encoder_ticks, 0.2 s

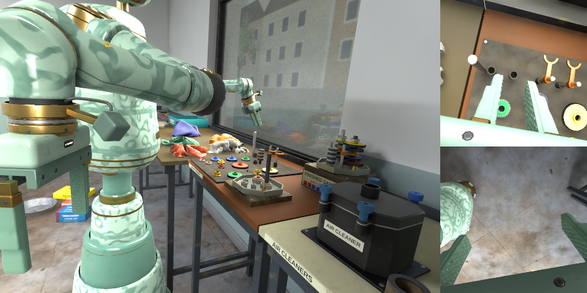R joints 70 15 97 117 67 123 6, 141 -580 165, 0 0 -100, 0 -100 0, 110. L joints 67 55 -66 90 77 -89 -97, 579 390 196, 45 18 -87, 37 -93 0, 27. Torso joints 442. Base. Camera 322 -858 338, 5 98 -21, 100 -4 6
2848,2213,3149,3384,2813,3450,2112,110,2808,2671,1296,3075,2929,1030,945,27,442,0,0,2048

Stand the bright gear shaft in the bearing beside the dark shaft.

2848,2212,3149,3384,2813,3450,2113,110,2791,2704,1316,3009,2929,1106,831,27,442,0,0,2048
